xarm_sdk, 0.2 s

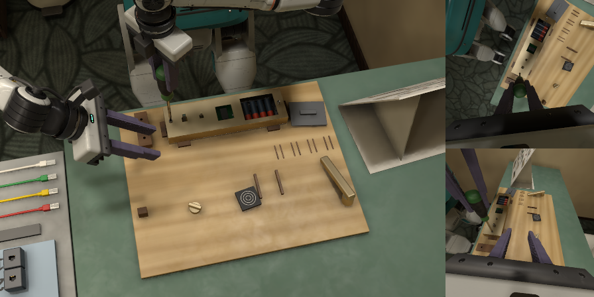R 465 -157 980, 0 71 -71, 100 0 0, 46. L 349 -105 1018, 0 2 -100, 83 56 1, 29. Base. Camera 957 -140 1904, -43 12 -89, 21 98 3
right.set_servo_cartesian([464.9, -157.1, 979.8, -179.8, -45.0, 89.9])
right.set_gripper_position(304)
left.set_servo_cartesian([348.5, -104.8, 1017.8, 179.6, -0.8, 124.2])
left.set_gripper_position(189)
base.move(0.0, 0.0, 0.0)

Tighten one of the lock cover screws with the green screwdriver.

right.set_servo_cartesian([465.0, -157.2, 979.7, -179.9, -45.0, 89.9])
left.set_servo_cartesian([347.7, -104.3, 1022.8, 179.8, -1.3, 127.2])
left.set_gripper_position(123)
